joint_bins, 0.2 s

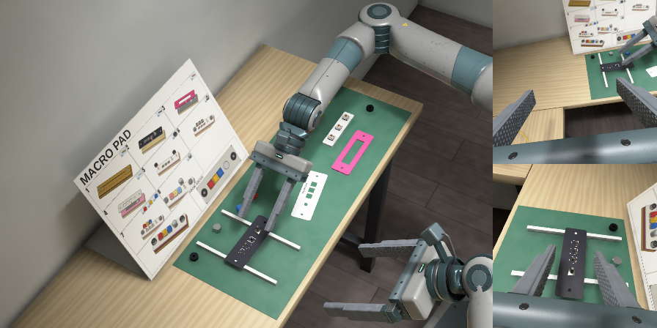R joints 81 57 -84 112 -98 40 4, 672 -173 67, 47 60 -65, 79 -62 0, 60. L joints 89 50 -44 139 -102 89 48, 534 153 320, 69 -43 -58, -57 -82 -7, 128. Torso joints 564. Base. Camera 721 806 1423, -2 -64 -76, -100 8 -4

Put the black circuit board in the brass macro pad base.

123 123 127 124 122 124 130 120 128 128 128 128 128 128 128 255 128 128 128 128
